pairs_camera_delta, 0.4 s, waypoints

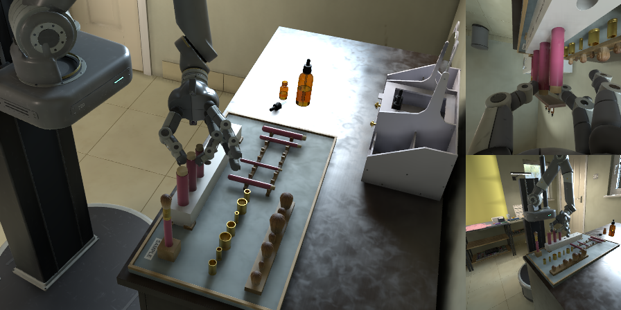R -88 1 1116, -1 90 -43, 100 2 2, 14, tips 0 -19 175, 30 95 176, 0 18 178, -30 95 176. Base. Camera 865, 3 -77 -64

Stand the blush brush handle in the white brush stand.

position x=+0 y=+6 z=+5 rotation rx=+0.2 ry=-0.1 rz=+0.0 grip=-14 thumb thumb_x=+0 thumb_y=+15 thumb_z=-6 middle middle_x=+0 middle_y=-27 middle_z=-12 ring ring_x=+0 ring_y=+0 ring_z=+0
